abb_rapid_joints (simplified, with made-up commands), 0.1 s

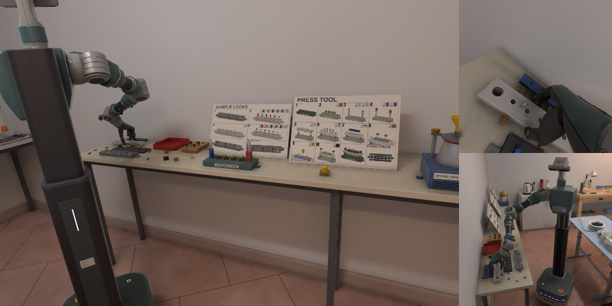R joints 66 35 -93 66 -142 69 -80, 659 -270 27, -1 -1 -100, 64 -77 0, 46, tips 15 17 125, 24 78 125, 6 78 125, -10 40 59, -21 40 54. Torso joints 772. Base. Camera -1158 -160 457, 87 -38 -31, -43 -90 -8
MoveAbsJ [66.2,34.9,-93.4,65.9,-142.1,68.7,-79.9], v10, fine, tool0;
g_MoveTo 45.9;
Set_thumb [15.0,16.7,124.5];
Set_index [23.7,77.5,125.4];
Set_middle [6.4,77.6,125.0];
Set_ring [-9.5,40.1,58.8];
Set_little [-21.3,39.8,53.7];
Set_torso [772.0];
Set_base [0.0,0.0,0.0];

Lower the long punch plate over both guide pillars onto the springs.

MoveAbsJ [66.7,35.2,-93.3,66.6,-141.9,69.3,-80.0], v30, fine, tool0;
g_MoveTo 31.4;
Set_thumb [17.9,51.3,114.5];
Set_index [21.6,59.1,121.5];
Set_middle [5.9,60.2,120.0];
Set_ring [-9.6,41.0,57.1];
Set_little [-21.1,40.5,52.6];
Set_base [-0.1,-0.1,0.0];
